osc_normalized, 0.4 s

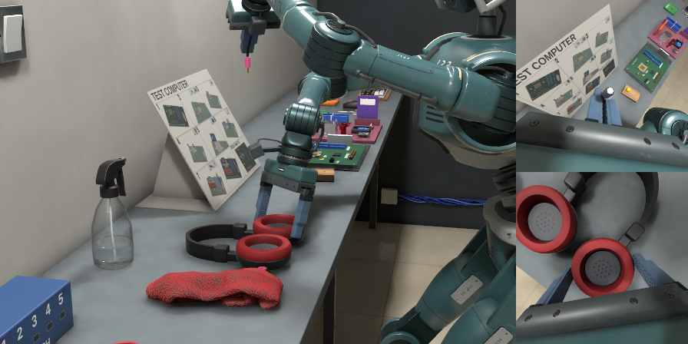R 441 190 38, 22 20 -96, 68 -73 0, 104. L 529 -104 354, 23 -60 -77, -93 -36 1, 4. Base. Camera 348 1564 510, 9 -96 -26, -100 -9 -1

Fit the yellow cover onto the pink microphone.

[0.001, 0.001, 0.056, 0.000, 0.000, 0.000, -1.00, 0.000, 0.000, 0.000, 0.000, 0.000, 0.000, 1.00, 0.000, 0.000, 0.000]
